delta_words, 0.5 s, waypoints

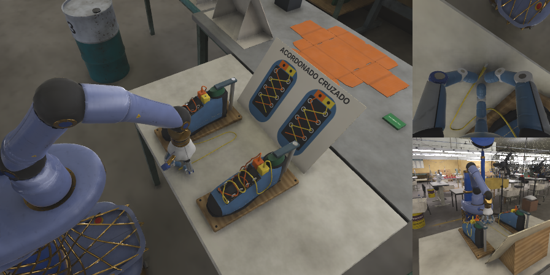R -81 848 526, 0 100 0, -50 0 86, 15, tips 0 -15 132, 13 7 133, -13 8 133. Base. Camera 856, 0 79 61, 100 0 0

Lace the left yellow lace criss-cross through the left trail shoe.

R left 1 down 10 near 2 tipaway 0t500500500i500500500m500500500 B500500500
